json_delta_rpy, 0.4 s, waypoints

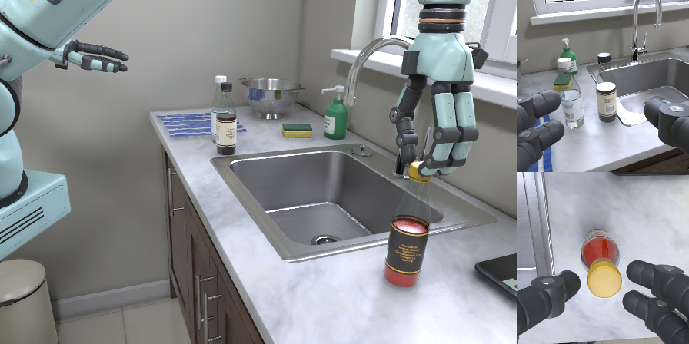R 217 -859 1120, -5 -3 -100, -86 -51 6, 39, tips 0 -32 177, 15 30 178, -15 30 178. L 608 -105 1149, 30 -93 -23, -95 -31 0, 73, tips 0 49 177, 15 -47 178, -15 -48 178. Camera -421 -767 1335, 90 22 -39, 25 -97 3

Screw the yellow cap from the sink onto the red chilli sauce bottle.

{"right": {"position": {"x": 0.4, "y": 0.5, "z": -0.9}, "rotation": {"roll": -0.1, "pitch": 0.0, "yaw": 0.0}, "grip": 0.20, "thumb": {"thumb_x": 0.0, "thumb_y": 6.0, "thumb_z": 0.0}, "index": {"index_x": 0.0, "index_y": -5.0, "index_z": 0.0}, "middle": {"middle_x": 0.0, "middle_y": -5.0, "middle_z": 0.0}}, "left": {"position": {"x": -0.1, "y": 0.3, "z": -0.1}, "grip": 0.49, "thumb": {"thumb_x": 0.0, "thumb_y": 0.9, "thumb_z": 0.4}, "index": {"index_x": 0.0, "index_y": -0.4, "index_z": 0.0}, "middle": {"middle_x": 0.0, "middle_y": -0.4, "middle_z": 0.0}}}
